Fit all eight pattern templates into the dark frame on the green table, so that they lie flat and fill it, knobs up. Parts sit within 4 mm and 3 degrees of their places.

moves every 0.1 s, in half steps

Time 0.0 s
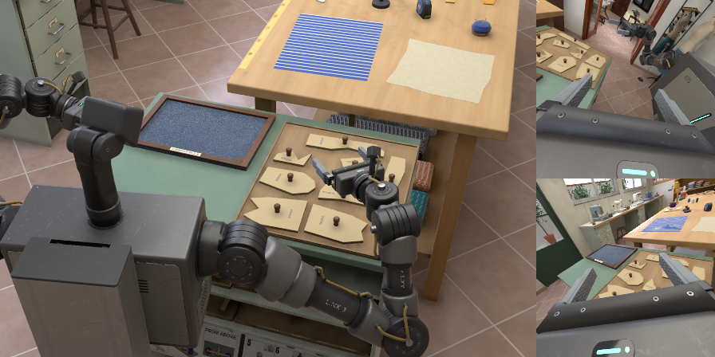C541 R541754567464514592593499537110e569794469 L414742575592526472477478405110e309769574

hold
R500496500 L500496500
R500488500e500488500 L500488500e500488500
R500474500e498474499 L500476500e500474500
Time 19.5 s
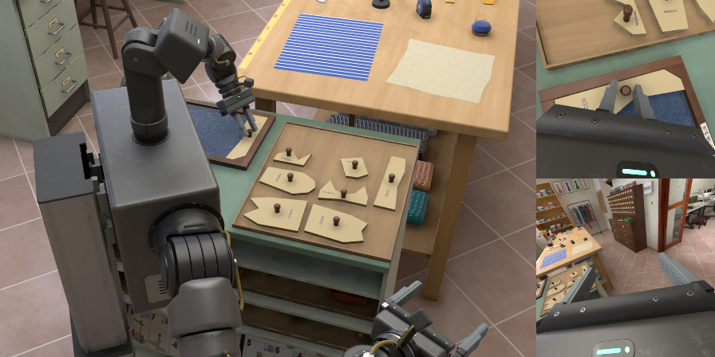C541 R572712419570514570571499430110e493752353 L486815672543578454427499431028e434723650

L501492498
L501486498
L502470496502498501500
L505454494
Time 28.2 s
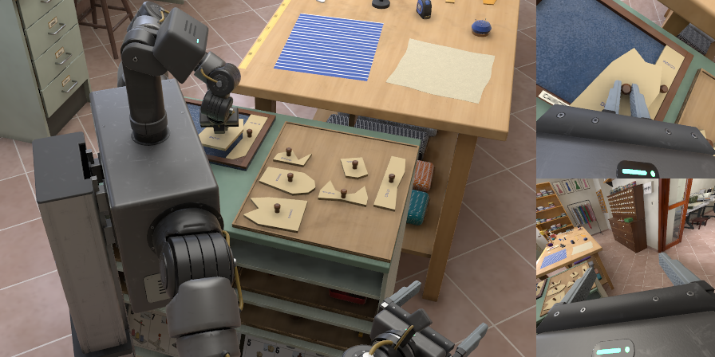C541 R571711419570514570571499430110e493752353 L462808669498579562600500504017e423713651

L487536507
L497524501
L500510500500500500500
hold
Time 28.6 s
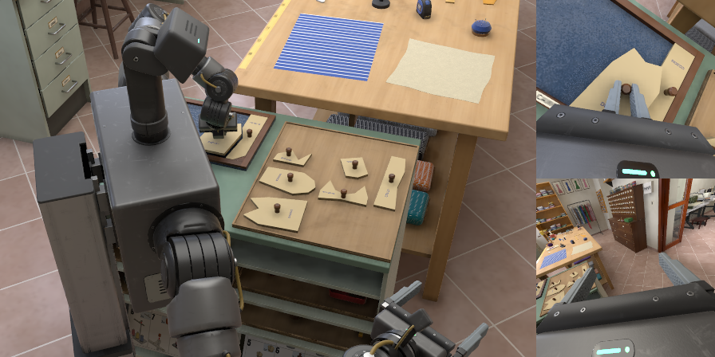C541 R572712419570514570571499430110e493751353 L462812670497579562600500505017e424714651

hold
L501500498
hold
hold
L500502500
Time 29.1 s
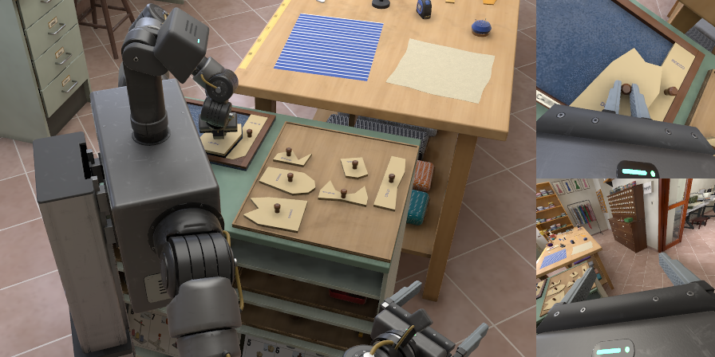C541 R572712419570514570571499430110e493752353 L462813670497579562600500505017e424714651

L501508503
L501510503
L502510501
L501510498
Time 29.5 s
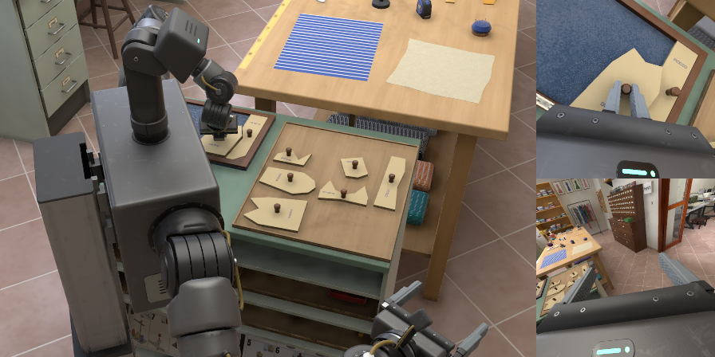C541 R572712419570514570571499430110e493752353 L462815670497579562600500505017e425715651

L502510496
L502508496
L501506498
L501504498
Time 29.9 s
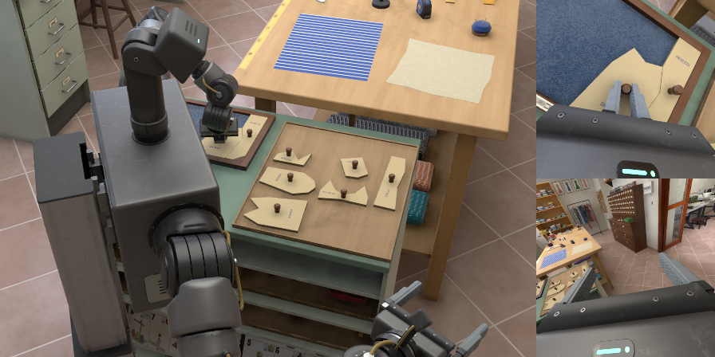C541 R572712419570514570571499430110e493752353 L462817670497579562600500505017e426716651

hold
hold
L500502500500500500511
hold
hold
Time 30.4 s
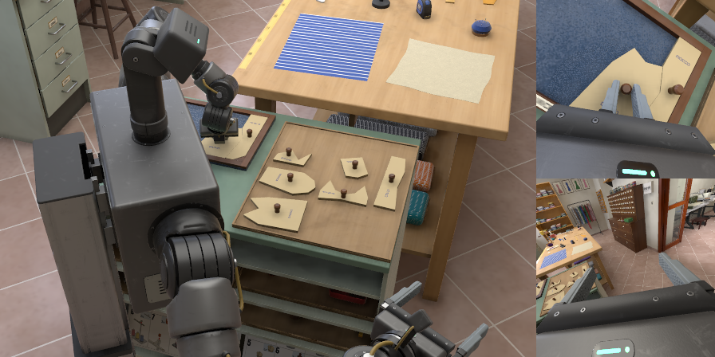C541 R572712419570514570571499430110e493752353 L462817669497579562600500505027e426716651

hold
L500496500500500500514
L500484500
L501468498
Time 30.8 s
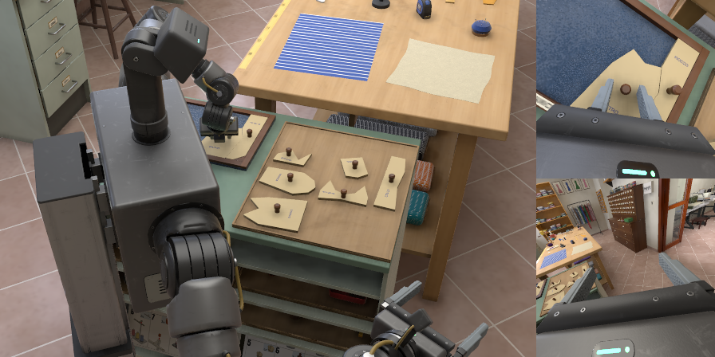C541 R572712419570514570571499430110e493752353 L462815669497579562600500505042e426716651

L505450498500502500500
L520446492500510500500
L543456486500520500500
L573474477500532500500
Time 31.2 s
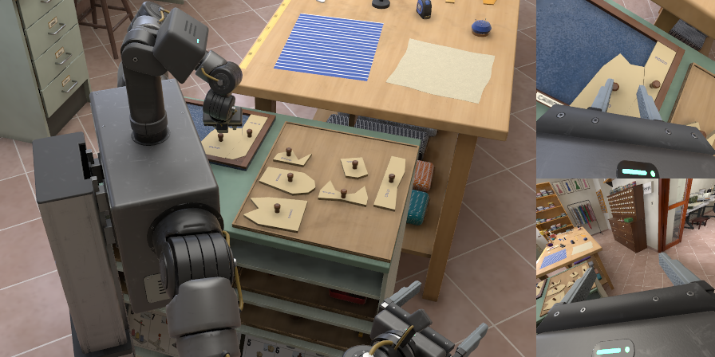C541 R571711419570514570571499430110e493752353 L469805667504579561600499495042e423713651

L601490467502542501500
L621498459502552501500e545506501
L631500456501558498500e536500501
L633498452501560498500e533504497
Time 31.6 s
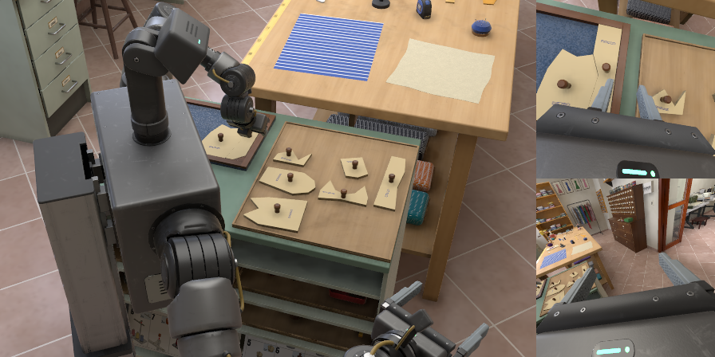C541 R572712419570514570571499430110e493752353 L494804659526578556591500458042e431713652

L635498449501560498500e534510500
L636498447501560498500e539512498
L636500447502562496500e543510495
L633500448500562496500e548506494
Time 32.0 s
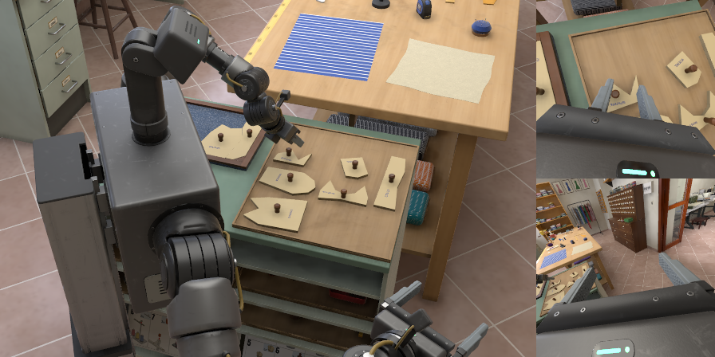C541 R572711419570514570571499430110e493752353 L523805648548578541564500423042e441716651

L633498448499562497500
L629500448499560497500
L621504450500556496500
L601508458500546496500
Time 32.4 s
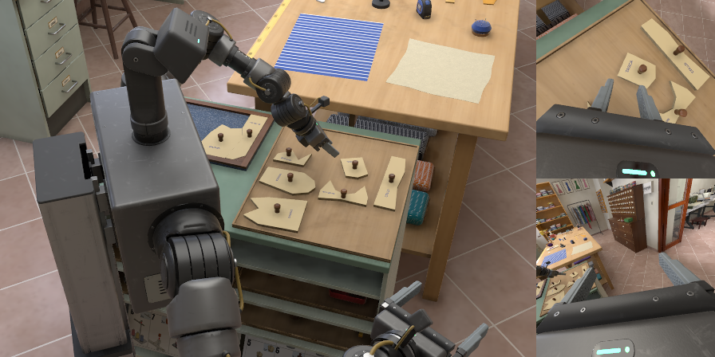C541 R572712419570514570571499430110e493752353 L549805638562577518528500404042e455718649

L573512468499534497500
L545516478500524500500
L521518491500512500500
L506516497
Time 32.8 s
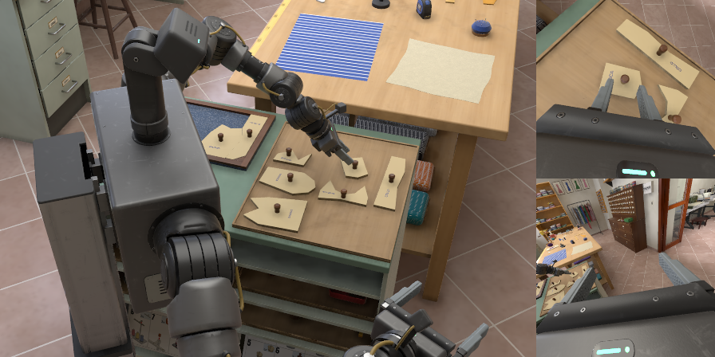C541 R572712419570514570571499430110e493751353 L558808634564577509514500401042e463720646

L502508501
hold
hold
hold
L504508502
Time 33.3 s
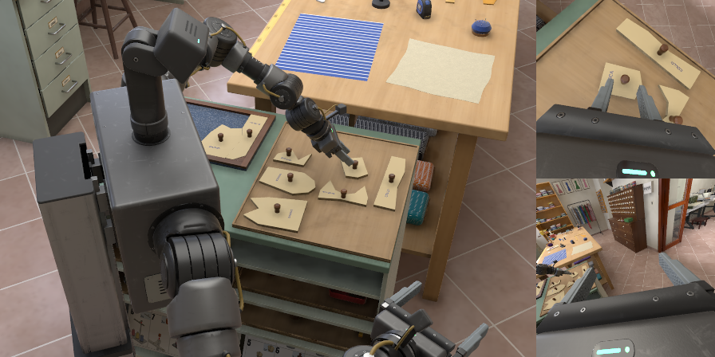C541 R572712419570514570571499430110e493752353 L558809634564576509514500401042e463721646

L510516503501502498500
L523528503
L531536505500500500490
L528530503
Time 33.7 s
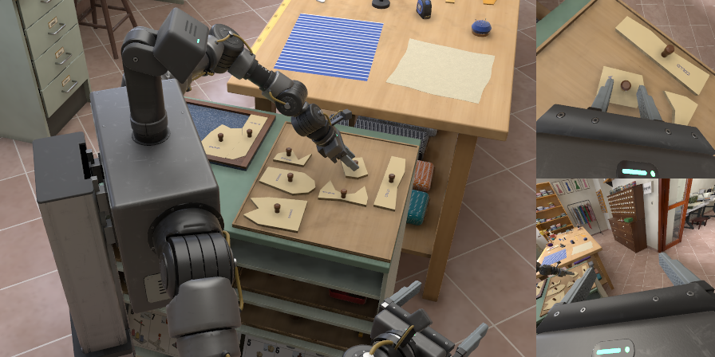C541 R572712419570514570571499430110e493752353 L563815635564576508513500401042e468725643

L517520502
L508506502501500498500
hold
hold
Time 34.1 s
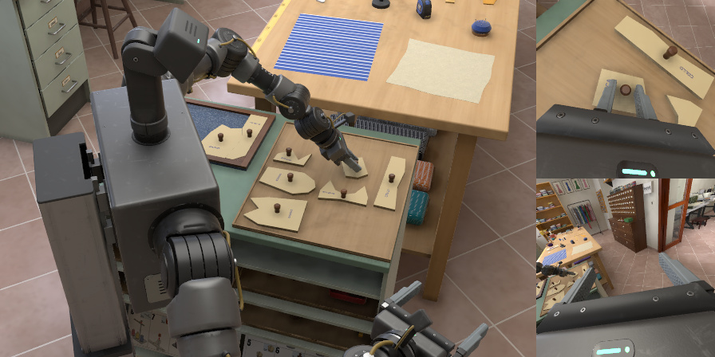C541 R572711419570514570571499430110e493751353 L565817635565576509513500401032e470727642

L498500499500500500468
hold
hold
hold
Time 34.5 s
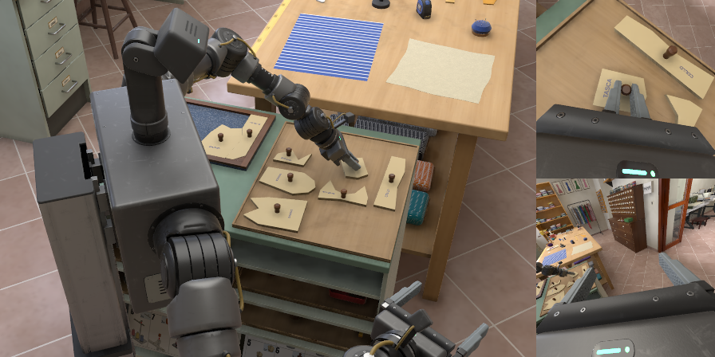C541 R572712419570514570571499430110e493752353 L564817635565576509513500401016e470727642

Le504492500
L500486500
L500470500
L499454502
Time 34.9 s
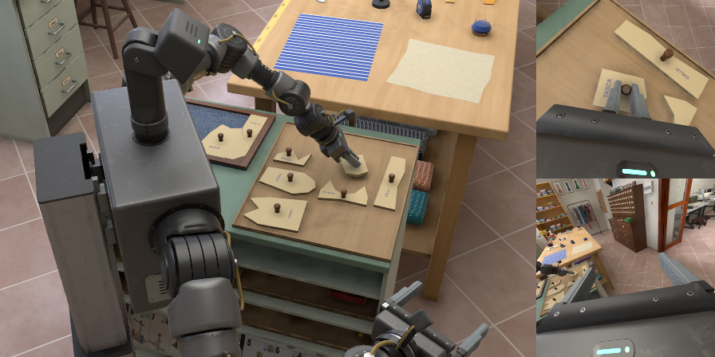C541 R572712419570514570571499430110e493752353 L564813635565576509513500401016e470724642

L499446502
L500454500
L501470498
L503486499
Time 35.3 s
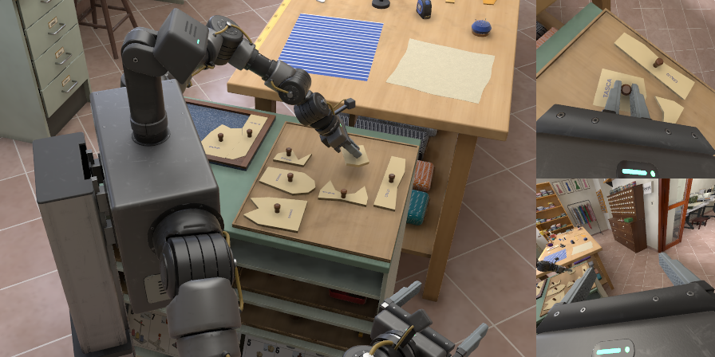C541 R572712419570514570571499430110e493752353 L564805635565576509513500401016e467719644

hold
L500500500
hold
hold
L496500503
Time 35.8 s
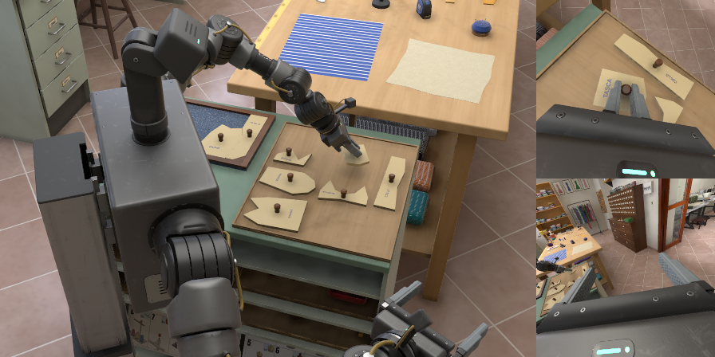C541 R572712419570514570571499430110e493752353 L564804635565576509513500401016e467719644

L489500508500502500500
L470498518500504500500
L451498533500506500500
L427498550500510500500
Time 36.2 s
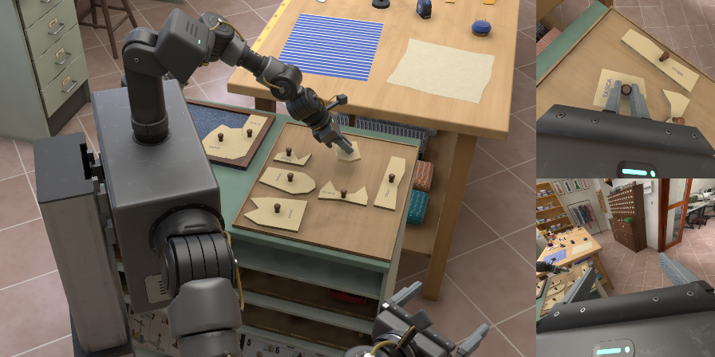C541 R572712419570514570571499430110e493752353 L557804640565576507510500400016e461718647

L407500562500514500500
L397498568498514499500
L392498572498516499500
L392500572500516500500
